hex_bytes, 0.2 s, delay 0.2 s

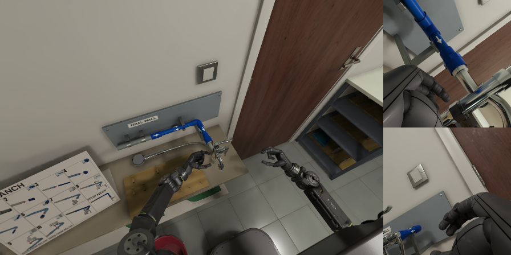R 300 692 341, -100 5 5, 2 -48 88, 28, tips 13 19 104, 20 59 105, 5 60 106, -8 34 55, -18 33 50. L 58 692 333, 99 -14 0, 0 0 -100, 26, tips 13 -13 104, 13 -65 105, 5 -36 62, -9 -34 55, -18 -33 50. Base. Camera 826, -2 81 59, 100 2 0

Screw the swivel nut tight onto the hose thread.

800800800800800800A6F8008008008008008008008008008008008008008008007F17C886E73F8047E3C0E8018017FF800800800800800800800800800800800800800800800
